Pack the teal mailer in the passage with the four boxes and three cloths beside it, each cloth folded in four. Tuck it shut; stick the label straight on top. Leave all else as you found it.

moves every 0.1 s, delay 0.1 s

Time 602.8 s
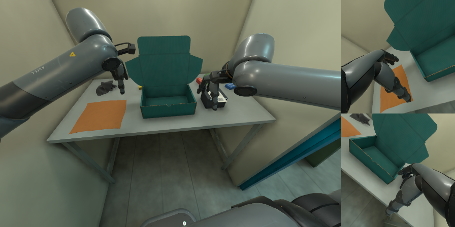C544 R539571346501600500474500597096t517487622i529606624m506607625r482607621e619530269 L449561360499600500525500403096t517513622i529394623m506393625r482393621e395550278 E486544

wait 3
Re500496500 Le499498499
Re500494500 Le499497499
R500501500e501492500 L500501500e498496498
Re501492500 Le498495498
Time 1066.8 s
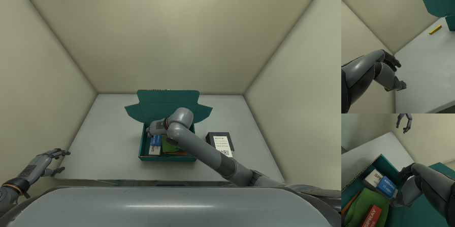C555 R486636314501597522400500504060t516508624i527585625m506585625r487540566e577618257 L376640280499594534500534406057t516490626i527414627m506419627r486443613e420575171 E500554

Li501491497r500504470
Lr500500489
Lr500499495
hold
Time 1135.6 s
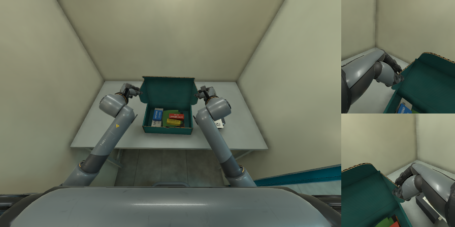C555 R538611364448563557573499568002t519535624i524556625m506551624r486543556e572622243 L457611366556564553568501427002t519464624i524443627m506448624r486457557e415616245 E500554

R494502497499496500500t499492500i501509499m500511500r500499504 L505502497499503500500t499508499i501495497m500491500r500501504
R495502497499494500500t499487500i501515499m500516501r500497506 L504502497499505500500t499513499i501491496m500485500r500502506
R496502497500493500500t498483500i502520498m500519501r500497507 L504502497500507500500t499516500i502481496m500482501r500502507
R497501497500493500500t499483500i502523497m500518501r500499505 L503501497500507500500t499517500i502476496m500481501r500501505
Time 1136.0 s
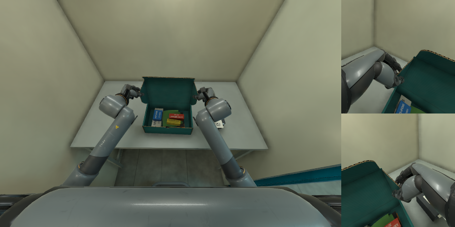C555 R536612362445564554570500571018t518529624i525566625m506562624r487541560e573622242 L459612364558564550565500424016t518471623i525436625m506439624r487459560e414616244 E500554

R497500497500492500500t499490500i502518497r500500504 L502500497500508500500t499511500i502479496r500500504
R497500497500491500500m500508500r500500503e517495500 L502500497500509500500i501486498m500492500
R498500497500489500500i500497502r500500502 L502500497500511500500i500500502r500500502
R499500497500488500500i499491503 L502500497500512500500i499508504m500499499
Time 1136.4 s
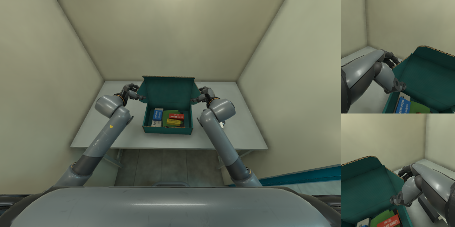C555 R535612360440564548561499579055t517514624i528589622m506581625r487540566e579620241 L460612363564564543556501417054t517486623i528411620m506420625r487459566e409613243 E500554

R499499497500487501500 L502500497500513500500i499510503e477483503
R499500498500486500500i499491501m500499500 L501500497500514500500i499509502
R499500499500485500500i499493500m500498500 L501500498500515500500t500499500i499507501m500501500
R500500499500484500500i499494500 L500500498500516500500i499507501
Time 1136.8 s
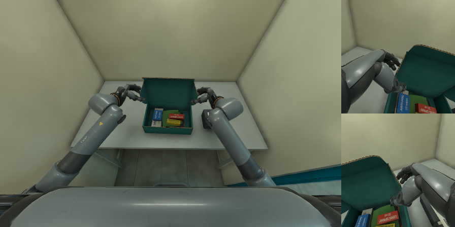C555 R534612359432564535545499589053t517513624i527583625m506582625r487540566e588616242 L460612361571564531539501408053t517487623i527416624m506419624r487460567e400607244 E500554

R501500498500484500500i499495500 L500500498500516500500
R502499498500484500500 L499500498500517500500i499505500
R501498499500484500500 L498500499500516500500
R501498501500485500500 L498500501500514500500
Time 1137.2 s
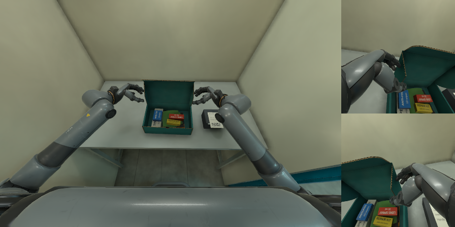C555 R534612357426564519524499597050t517513624i526579625m506580625r487540566e600609245 L460612360576564513516501401049t517486623i526421625m506420624r487460567e389595248 E500554

R501499501500487501500 L499500502500512501500
R502500501500490501500 L499499501500510500500i500501500
R501499501i500500499 L500499500499506500500i500499500e496490507
Ri500501500 L500499499
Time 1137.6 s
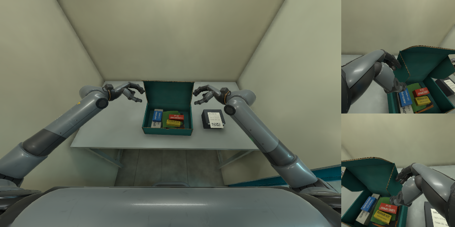C555 R535612357423564504505499600049t517513624i526577625m506580625r487540566e607602249 L459612360577564500498501400048t517486623i526423625m506420624r487460567e384587253 E500554

Ri500502500 Li500498500
Ri500502500 Li500498500
R499500499i500502500
Ri500502500
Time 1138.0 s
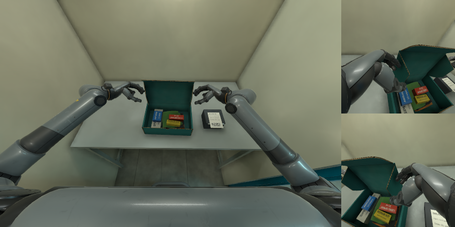C555 R535612358423564503504499600049t517513624i526578624m506580625r487540566e608602250 L459612360576564498497501400049t517486623i526421625m506420624r487460567e384586254 E500554

R499501498 L501501498i500498499
R499502495i500502500 L501503495
R499504491 L501504491i500499500
R499506488 L500506488
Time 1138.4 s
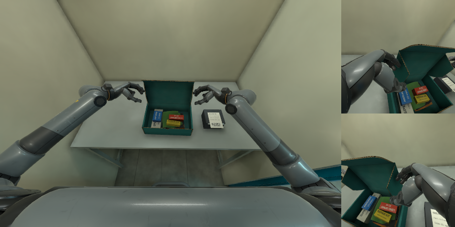C555 R535612357423564504504499600050t517513624i527580624m506580625r487540566e608602249 L459613359577564498497501400050t517486623i527420624m506420624r487460567e384585253 E500554

R498508486i500500501 L500507486
R498509484 L500509485500500500500
R499510484 L500509484
R499510484i500498500 L500510484
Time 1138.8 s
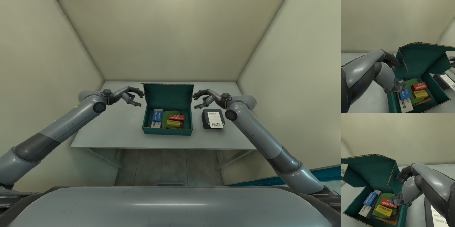C555 R535615351423564504504499600051t517513624i527582625m506580625r487540566e608602243 L459615354577564498497501400050t517486623i527419625m506420624r487460567e383585248 E500554

R499511484 L500510485
R499512485i500498500 L500511486i500501500
R499512486 L500512487
R499512487 L500512487
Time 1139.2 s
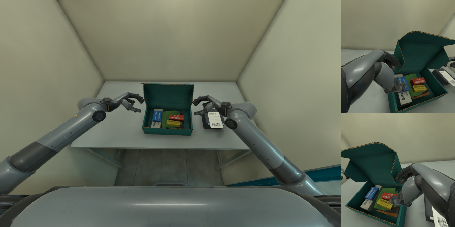C555 R535620345423564504504499600050t517513624i527581625m506580625r487540566e608603236 L459620347577564498497501400050t517486623i527419625m506420624r487460567e382585242 E500554

R500510490 L500510490
R500506495 L500505495
hold
hold
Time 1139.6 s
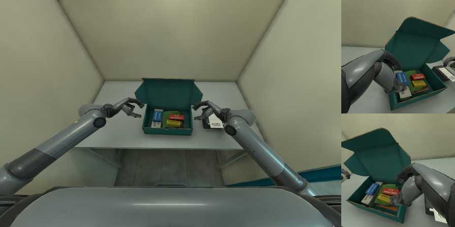C555 R534624340423564504504499600050t517513624i527580625m506580625r487540566e607603232 L459624343577564498497501400050t517486623i527420625m506420624r487460567e382586239 E500554

hold
hold
hold
L499499498
hold
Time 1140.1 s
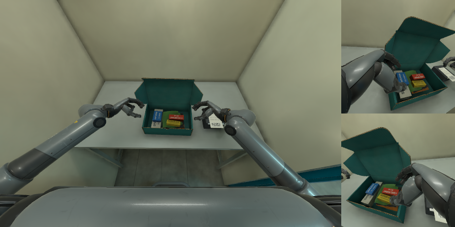C555 R534624340423564503504499600050t517513624i527580625m506580625r487540566e607603232 L459624343577564498497501400050t517486623i527420625m506420624r487460567e382586238 E500554

hold
L500499500
hold
R501500500500499500500 L499500500
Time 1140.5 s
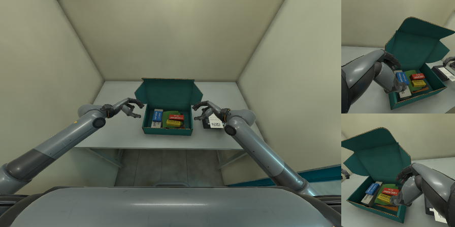C555 R534624340423564503504499600050t517513624i527580625m506580625r487540566e607603232 L459623342577564498497501400050t517486623i527420625m506420624r487460567e382585238 E500554

R514499501499496499500 L485500502499503501500
R531497504498492498500 L468498505498507502500
R538495508497490498500 L462495509498510503500
R535494512497489498500 L466495512498511503500
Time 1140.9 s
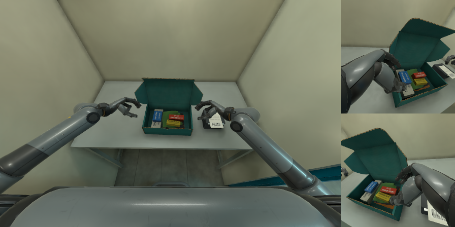C555 R541624341424565498498501600050t517513624i527580625m506580625r487540566e614597234 L452623343575565493492499400050t517486623i527420625m506420624r487460567e379580240 E500554

R526493517498490498500 L475493518498510502500
R517491522498491498500 L484492523498508502500
R509491527498492498500 L492492527498507502500
R504491531498493498500 L497492531498507502500
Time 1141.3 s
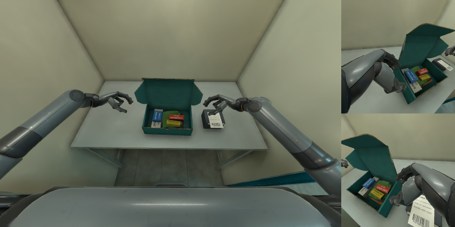C555 R552621347427567484483504598050t517513624i527580625m506580625r487540566e619589244 L441621350572567481478496403050t517486623i527420625m506420624r487460567e380580248 E500554

R500493531498493499500 L501492532498506502500
R498493530498493499500 L503493530498506502500
R494494525499496499500 L506494525
R491496521500499499500 L510496520500501501500
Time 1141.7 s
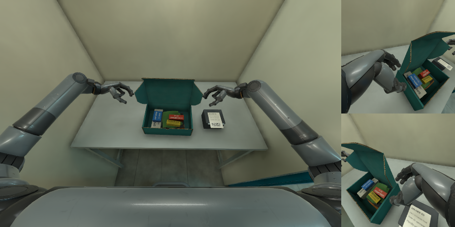C555 R553618360431568474472508596050t517513624i527580625m506580625r487540566e615589261 L440617362568568471468492406050t517486623i527420625m506420624r487460567e385582265 E500554

R489498517 L512498516
R487499515 L514499514
R486500515 L515500514
R486500515 L515500515
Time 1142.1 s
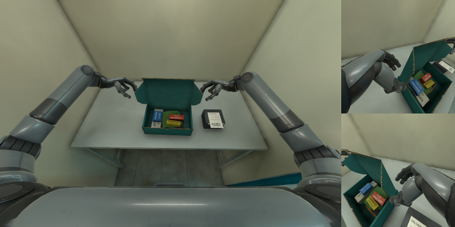C555 R548617368432568473471508595050t517513624i527580625m506580625r487540566e610589271 L445616370567568470467491406050t517486623i527420625m506420624r487460567e390582274 E500554

R484500510 L517500509
R482500502 L518500501
R482499498 L518499496
R484499497 L516499496
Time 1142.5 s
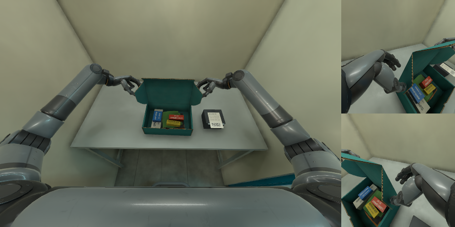C555 R541617372432568473471508595050t517513624i527580625m506580625r487540566e607590275 L452617374567569470467491406050t517486623i527420625m506420624r487460567e393583277 E500554

R485500497 L514500496
R486500498 L513500497
R487500499500500500500 L512500498
R489500499t501501500 L511500498
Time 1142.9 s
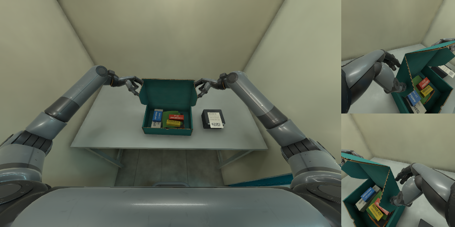C555 R535617371432568474471508595051t516513624i527580625m506580625r487540566e605591276 L459617373566569471467492406050t516487623i527420625m506420624r487460567e394584277 E500554

R490500498t501502500 L511500498
R491499498 L510500498t502499500
R494499499t502502500 Lt502499501
Rt502502500 L502499499
